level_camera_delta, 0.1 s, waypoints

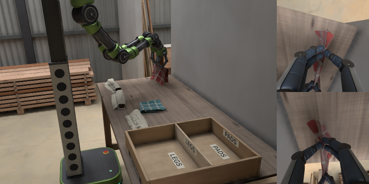R 165 526 1982, 1 100 0, -97 0 -25, 0, tips 0 -9 144, 12 6 147, -12 9 146. L 128 527 2131, 0 100 0, 93 0 37, 0, tips 0 10 145, 12 -5 146, -12 -5 147. Base. Camera 685, -2 35 94, 100 4 0

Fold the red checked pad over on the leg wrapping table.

R499500499501500497500t500509496i500490495m500493497 L500500500501500497500t500488494i500509496m500511495 B500501500
